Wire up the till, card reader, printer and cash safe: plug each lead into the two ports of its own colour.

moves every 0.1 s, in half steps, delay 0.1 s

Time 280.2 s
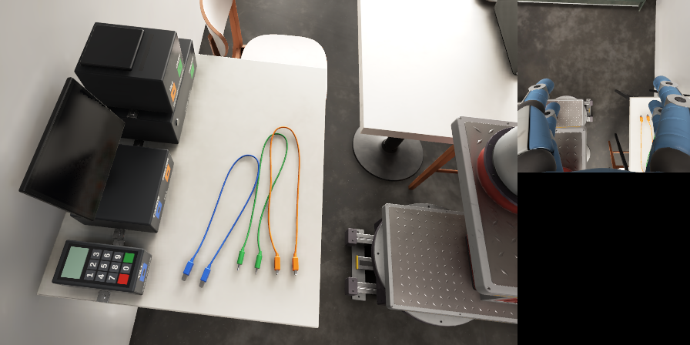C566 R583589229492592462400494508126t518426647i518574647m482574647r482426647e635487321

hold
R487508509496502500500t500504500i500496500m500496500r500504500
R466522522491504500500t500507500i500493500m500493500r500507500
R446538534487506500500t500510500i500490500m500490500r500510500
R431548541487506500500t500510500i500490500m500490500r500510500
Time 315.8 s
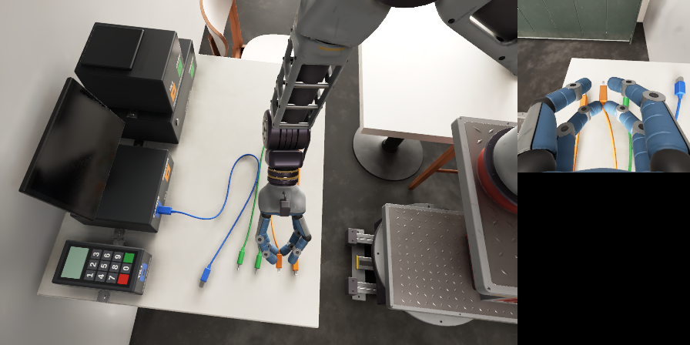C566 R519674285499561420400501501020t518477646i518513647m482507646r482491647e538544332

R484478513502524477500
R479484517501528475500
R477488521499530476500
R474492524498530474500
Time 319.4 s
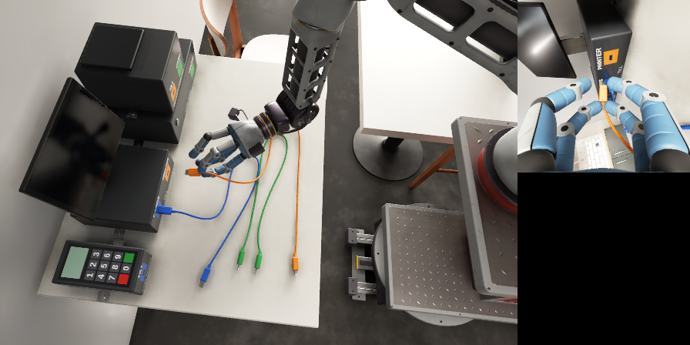C566 R476672334415520451525597497020t518477646i518513647m482507646r482491647e539565361

R480516505
hold
hold
hold
R490506503499502498500
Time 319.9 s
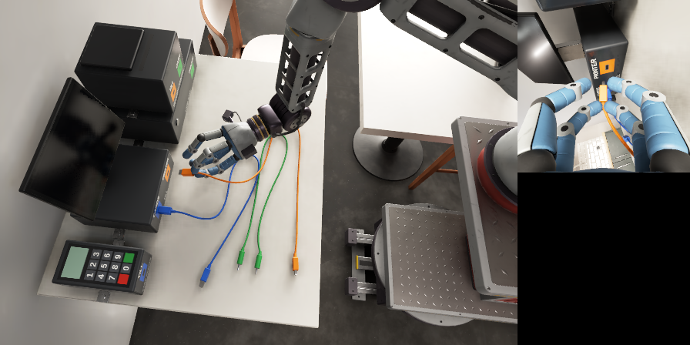C566 R472675335415520452524597497020t518477646i518513647m482507646r482491647e538569360

R480512505
R478514505499502498500
R479510504
R483508502
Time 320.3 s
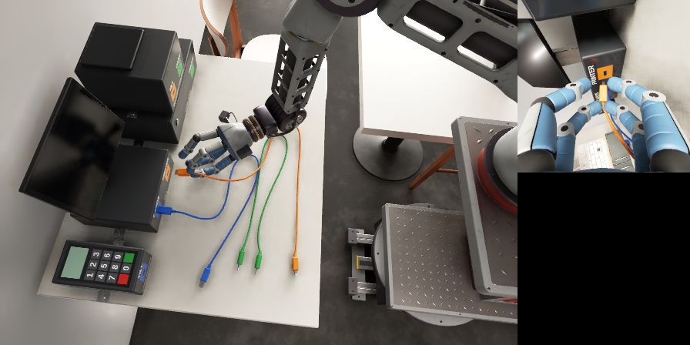C566 R469677336414520453525597496020t518477646i518513647m482507646r482491647e537571360

R487506502
R491504500
R492502502
R492500502
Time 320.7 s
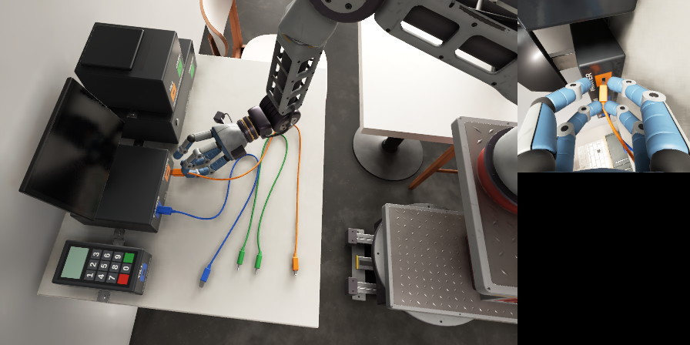C566 R466678336414521453526597496020t518477646i518513647m482507646r482491647e536573359

R494500501
hold
R497502499
R498500501
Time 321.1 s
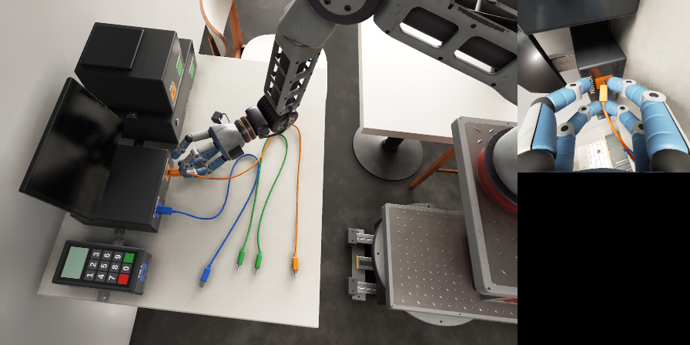C566 R465678336414521453526597496020t518477646i518513647m482507646r482491647e536573359

R497500504
R496500502
R494502501
R491502500500502500500
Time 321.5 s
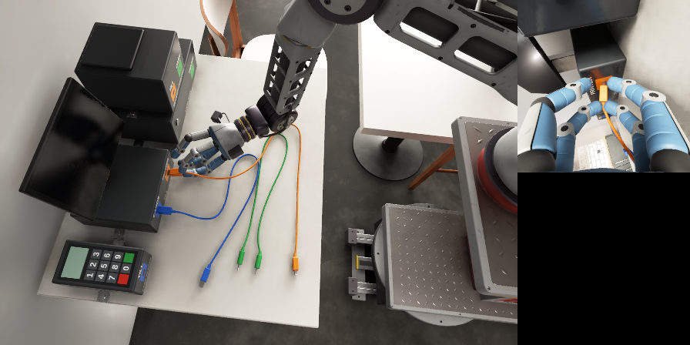C566 R465678336414521453526597496020t518477646i518513647m482507646r482491647e536573359

R489502501
R487502502502502499500
R487504504
R486502503
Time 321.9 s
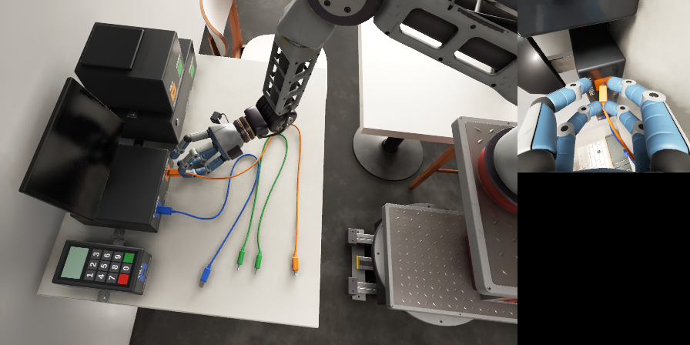C566 R465679336414521453526596496020t518477646i518513647m482507646r482491646e536574359

R486502503500504500500
R487502500
hold
R487502500504502503500
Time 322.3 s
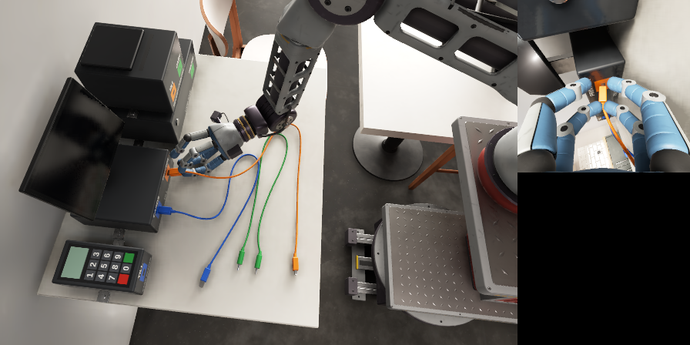C566 R465679337414521453526596495020t518477646i518513647m482507646r482491646e536574359

R482504500509502509500
R480504501513502516500
R480504501518500518500i500501500
R480502501522500518500i500503501
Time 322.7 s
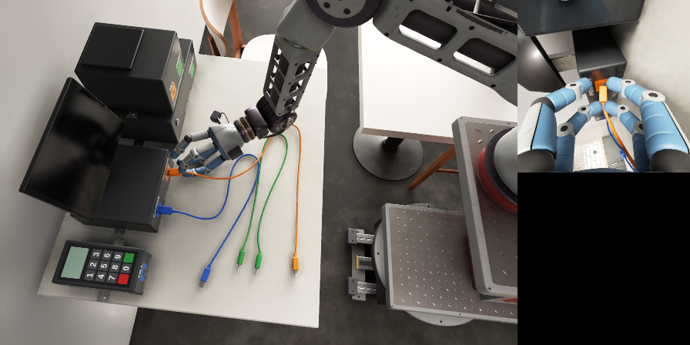C566 R464679337413519454521598500018t518477646i518511646m482507646r482491646e536575359

R480500501526500516500i500506501
R481498498525500514500i500508501
R482496500525500510500i500508501
R482496500526500507500
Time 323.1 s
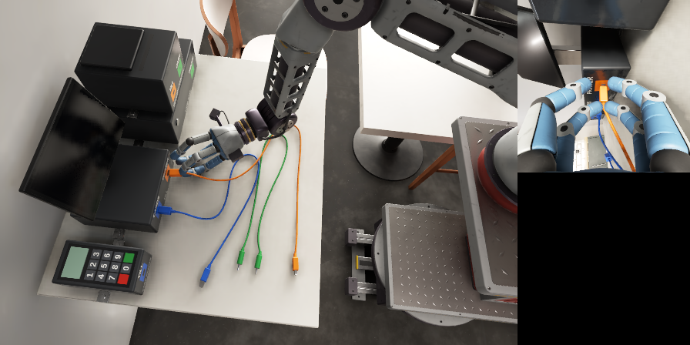C566 R464679337413518455511598517021t518477646i518514647m482508646r482491646e535576359

R480496501518502504500i500496499
Ri500494499
R482496500
hold
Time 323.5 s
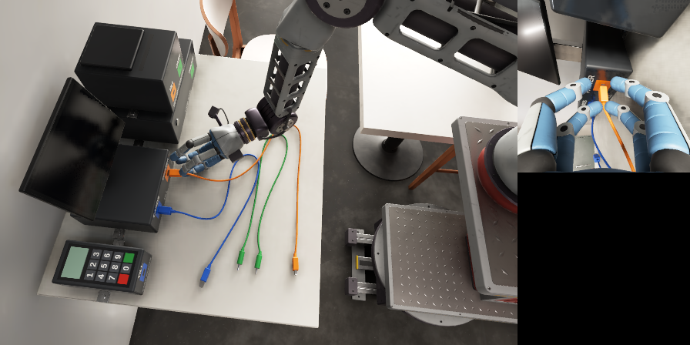C566 R464679337413521456509596528022t518477646i518515647m482508646r482491646e535574358

hold
R479496502
R473496505502504504500
R470496506
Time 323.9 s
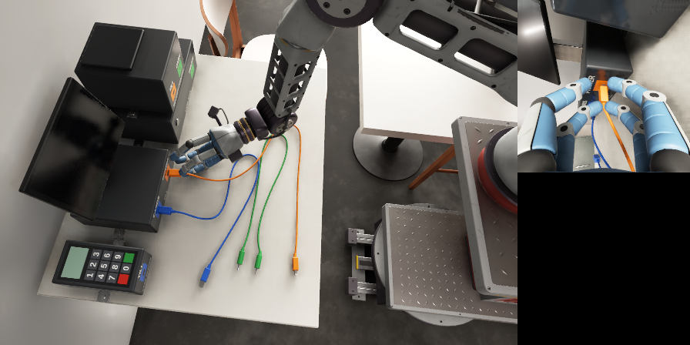C566 R464679337413521456509596528020t518477646i518513646m482508646r482491646e535574358

R468494507502506504500
R462492510
R459492512503508505500
R458492514
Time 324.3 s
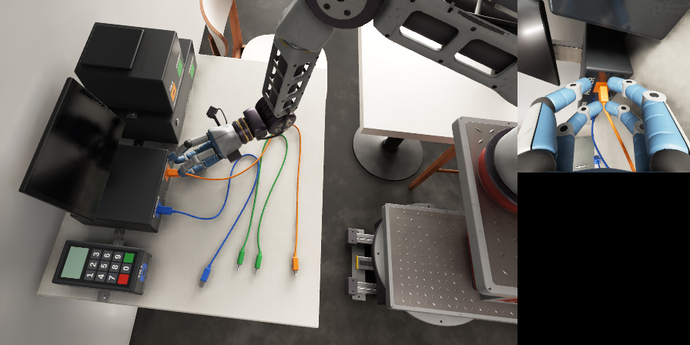C566 R463679337413521456509596528020t518477646i518513646m482508646r482491646e535574357

R458490514
R467492510503506505500
R482492504502504504500
R493494499502502504500
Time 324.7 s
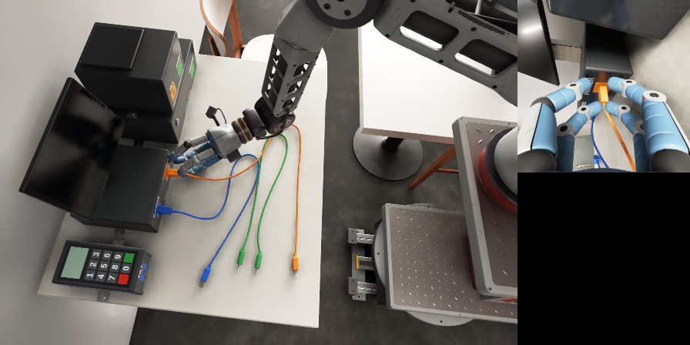C566 R463679337413522455509595528020t518477646i518513646m482508646r482491646e535574357

R499494498502502504500
R501496497
hold
R499498498500500500500
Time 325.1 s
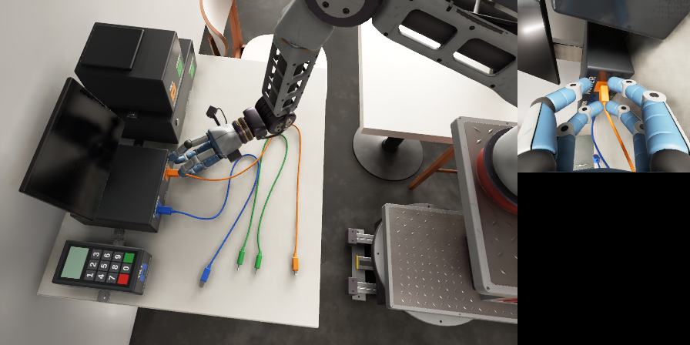C566 R463679336413521455509595529020t518477646i518513646m482509646r482492646e535574358

hold
hold
R500500500t500503500i500503500m500478488r500520489
R498500501t500505500i500505500m500512500r500488501
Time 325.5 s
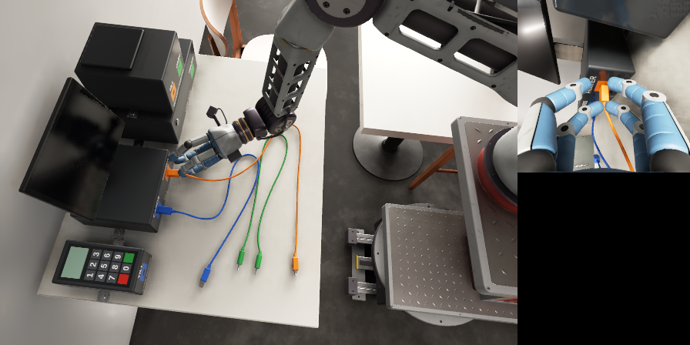C566 R463679336413521455509595529020t518477646i518513646m482509646r482492646e535573357

R498498501i500505500m500514500r500486501
R500496500m500515500r500484501
R504496500r500494500
R513498504m500507500r500501500
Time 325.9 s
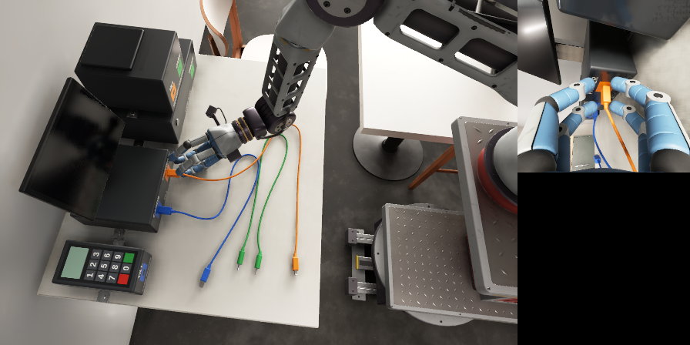C566 R463678336413521455508595529020t518482646i518517646m482518646r482480647e535573357

R524494512
R540482522
R551466526m500498501
R545448522m500495500r500501500
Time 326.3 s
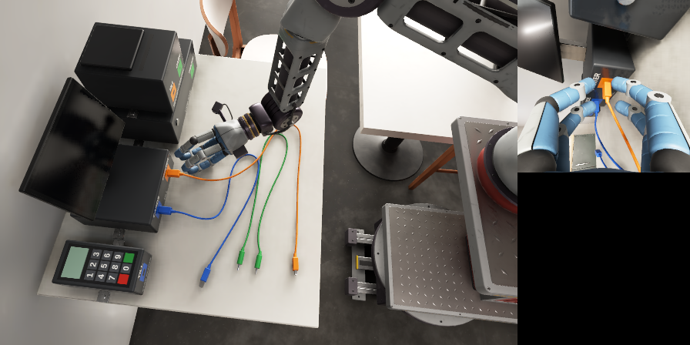C566 R468676339413522456509595529020t518482646i518518646m482524646r482481647e537570360

R530444516m500494500
R515462508m500496500
R506486504
hold
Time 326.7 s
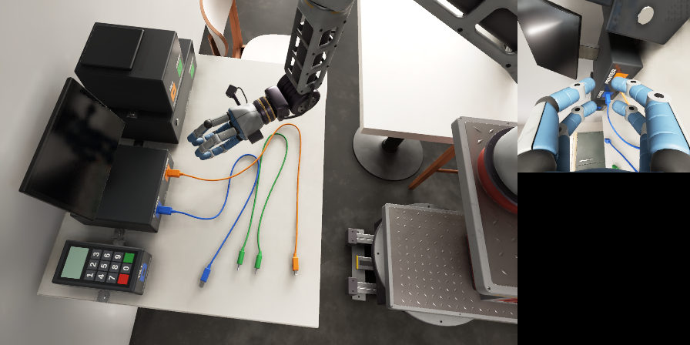C566 R475666342413522456509595529020t518482646i518518646m482519646r482482647e543560364

hold
R500490496507490501500
R503480492515478499500
R510478488520472499500
